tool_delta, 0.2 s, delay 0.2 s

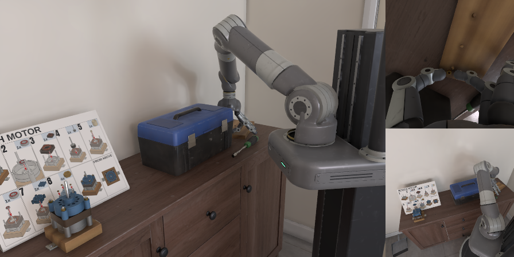R 162 531 1543, 0 100 0, 100 0 -9, 16, tips 0 -21 158, 30 123 159, 0 19 160, -30 122 159. Base. Camera 555, -1 31 95, 100 3 0

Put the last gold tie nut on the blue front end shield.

R500500501500500500490t500505500i500503497m500495500r500503498 B500500500
